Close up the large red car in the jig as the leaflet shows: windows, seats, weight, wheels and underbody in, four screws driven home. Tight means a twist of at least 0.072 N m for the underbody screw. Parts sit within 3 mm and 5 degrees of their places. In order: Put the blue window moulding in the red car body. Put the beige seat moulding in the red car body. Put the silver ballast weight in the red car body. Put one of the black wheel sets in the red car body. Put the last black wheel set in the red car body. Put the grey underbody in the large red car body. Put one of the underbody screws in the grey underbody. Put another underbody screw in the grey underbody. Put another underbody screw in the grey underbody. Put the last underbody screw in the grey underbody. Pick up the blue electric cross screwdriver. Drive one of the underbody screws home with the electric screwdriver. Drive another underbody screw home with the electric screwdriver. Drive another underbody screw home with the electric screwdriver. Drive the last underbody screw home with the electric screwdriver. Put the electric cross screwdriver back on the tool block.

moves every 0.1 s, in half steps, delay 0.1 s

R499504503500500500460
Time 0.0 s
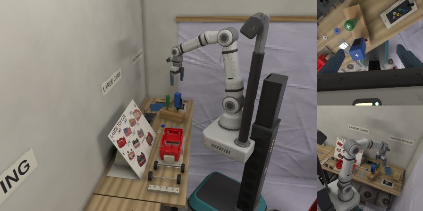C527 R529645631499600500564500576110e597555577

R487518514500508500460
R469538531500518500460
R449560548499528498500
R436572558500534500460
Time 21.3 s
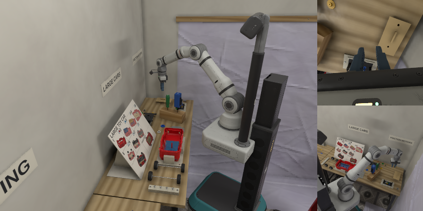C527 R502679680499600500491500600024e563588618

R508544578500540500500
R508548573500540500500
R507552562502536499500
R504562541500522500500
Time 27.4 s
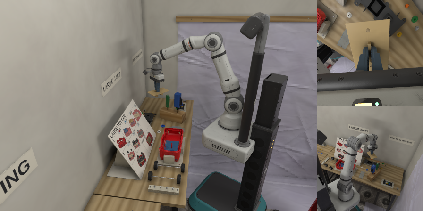C527 R494651597499600500438499578005e579560572

R518542399500472500500
R521542400498474501500
R524542401498472501500
R524542401498472501500
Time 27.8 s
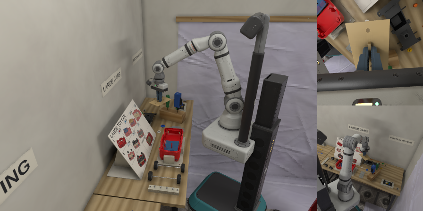C527 R497659578500600500425499566005e581558567

R522542402500472500500
R524542401499474498500
R524542401497474499500
R525542400497472499500
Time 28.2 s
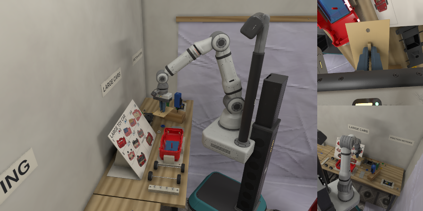C527 R502667557500600501413499550005e581558561

R526542402498472501500
R526542402498472501500
R524540403498474501500
R524542405499474498500
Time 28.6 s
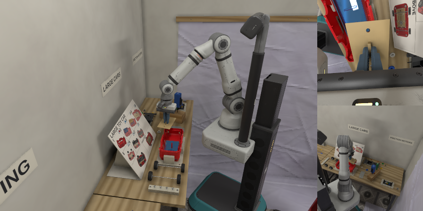C527 R507675536499600500405499532005e580559554

R521542421499480498500
R515544440498488501500
R511548462498494501500
R506552478
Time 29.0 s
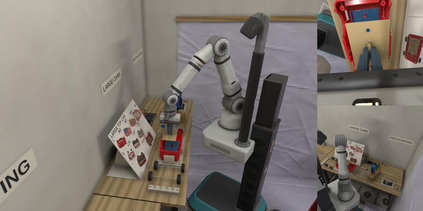C527 R512684518499600500402499518005e576562546

R501548490
R501538497
R501522502
hold
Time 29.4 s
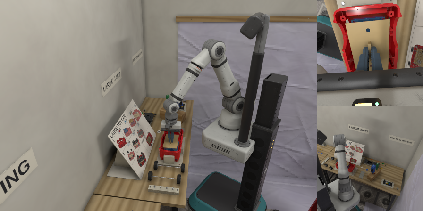C527 R513693515500600500401500517005e570565542

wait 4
R499500503
hold
hold
hold
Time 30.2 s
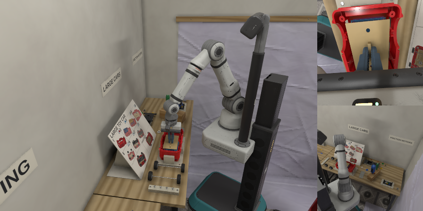C527 R513694515499600500401499517005e570565542

R502508504
R502516504
R500528504
R500534504
R500534504
